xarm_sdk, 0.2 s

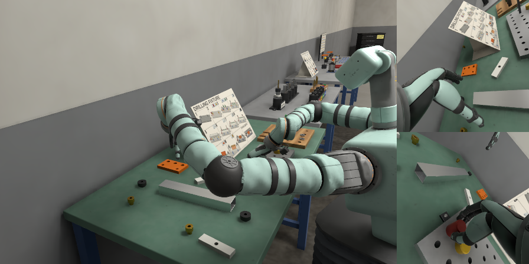R 436 124 60, 0 0 -100, 83 55 0, 26, tips 12 18 104, 21 56 106, 5 57 105. L 570 393 193, 0 0 -100, -87 50 0, 81, tips 13 10 103, 18 -89 104, 3 -90 105. Base. Camera -171 914 589, 72 -61 -34, -66 -75 -4
right.set_servo_cartesian([435.7, 124.0, 59.6, 180.0, 0.1, 123.4])
right.set_gripper_position(277)
right.move_thumb(12.2, 18.0, 104.3)
right.move_index(21.3, 56.2, 105.5)
right.move_middle(4.7, 57.4, 105.2)
left.set_servo_cartesian([569.7, 392.9, 193.3, -179.9, -0.1, -120.1])
left.set_gripper_position(850)
left.move_thumb(12.7, 10.3, 103.3)
left.move_index(17.8, -89.0, 104.3)
left.move_middle(3.4, -89.5, 105.2)
base.move(0.0, 0.0, 0.0)

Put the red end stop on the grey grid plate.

right.set_servo_cartesian([436.4, 123.1, 74.9, 179.9, 0.1, 123.4])
right.set_gripper_position(367)
right.move_thumb(12.2, 13.0, 104.3)
right.move_index(21.3, 63.2, 105.5)
right.move_middle(4.7, 63.4, 105.2)
left.set_servo_cartesian([569.5, 393.0, 193.6, -179.9, 0.0, -120.1])
